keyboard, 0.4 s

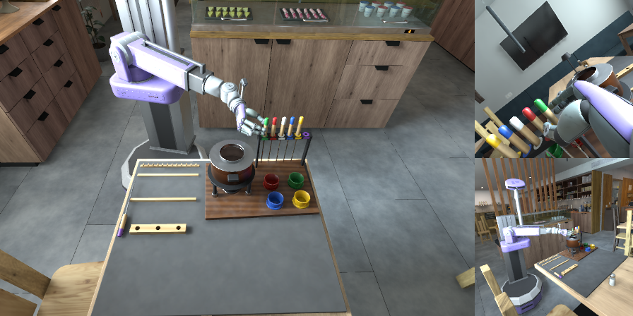R 112 611 737, 88 21 -44, -44 -5 -90, 26, tips 15 27 122, 24 68 123, 6 68 123, -8 32 79, -18 32 70. Base. Camera 841, 2 72 69, 100 -3 0

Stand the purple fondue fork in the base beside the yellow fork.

> a3 r1 w1
